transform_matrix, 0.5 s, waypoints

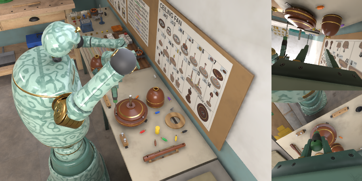R 312 -37 238, 1 -4 -100, 23 97 -3, 31. L 501 177 183, 10 -95 -30, 99 10 0, 55. Base. Camera 104 -901 1103, 25 67 -70, 93 -36 -1
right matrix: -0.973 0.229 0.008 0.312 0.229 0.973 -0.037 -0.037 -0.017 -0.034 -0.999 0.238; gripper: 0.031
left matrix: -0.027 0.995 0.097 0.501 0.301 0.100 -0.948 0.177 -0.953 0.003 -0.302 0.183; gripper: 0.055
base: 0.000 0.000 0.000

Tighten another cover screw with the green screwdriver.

right matrix: -0.674 -0.739 0.007 0.310 -0.739 0.673 -0.034 -0.034 0.020 -0.028 -0.999 0.238; gripper: 0.021
left matrix: -0.026 0.995 0.097 0.500 0.300 0.100 -0.949 0.178 -0.954 0.004 -0.301 0.183
base: 0.000 0.000 0.001
